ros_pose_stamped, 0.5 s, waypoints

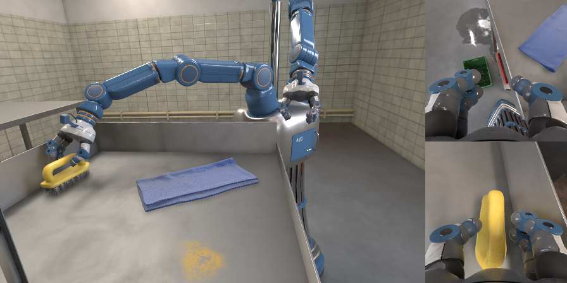R -14 -936 1010, 29 -63 -72, -80 -57 18, 42, tips 0 -33 116, 15 31 117, -15 32 117. L 362 -328 1094, 35 -54 -77, -84 -55 0, 42, tips 0 33 116, 15 -32 117, -15 -32 118. Camera 812 -989 1275, -77 56 -32, 60 80 -4
right_pose: {position: {x: -0.0141, y: -0.9364, z: 1.0102}, orientation: {x: 0.838, y: -0.397, z: 0.287, w: 0.241}}
right_gripper: {position: 0.0417}
right_thumb: {thumb_x: 0.0000, thumb_y: -0.0327, thumb_z: 0.1156}
right_index: {index_x: 0.0151, index_y: 0.0313, index_z: 0.1173}
right_middle: {middle_x: -0.0150, middle_y: 0.0319, middle_z: 0.1173}
left_pose: {position: {x: 0.3622, y: -0.3282, z: 1.0941}, orientation: {x: 0.826, y: -0.447, z: 0.302, w: 0.163}}
left_gripper: {position: 0.0424}
left_thumb: {thumb_x: 0.0000, thumb_y: 0.0331, thumb_z: 0.1161}
left_index: {index_x: 0.0153, index_y: -0.0317, index_z: 0.1173}
left_middle: {middle_x: -0.0153, middle_y: -0.0321, middle_z: 0.1179}

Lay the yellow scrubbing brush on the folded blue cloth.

right_pose: {position: {x: -0.0127, y: -0.9392, z: 1.0070}, orientation: {x: 0.838, y: -0.397, z: 0.287, w: 0.241}}
right_gripper: {position: 0.0321}
right_thumb: {thumb_x: 0.0000, thumb_y: -0.0287, thumb_z: 0.1156}
right_index: {index_x: 0.0151, index_y: 0.0263, index_z: 0.1173}
right_middle: {middle_x: -0.0150, middle_y: 0.0269, middle_z: 0.1173}
left_pose: {position: {x: 0.3621, y: -0.3282, z: 1.0941}, orientation: {x: 0.826, y: -0.447, z: 0.301, w: 0.163}}
left_gripper: {position: 0.0423}
left_thumb: {thumb_x: 0.0000, thumb_y: 0.0335, thumb_z: 0.1161}
left_index: {index_x: 0.0157, index_y: -0.0313, index_z: 0.1174}
left_middle: {middle_x: -0.0152, middle_y: -0.0318, middle_z: 0.1179}
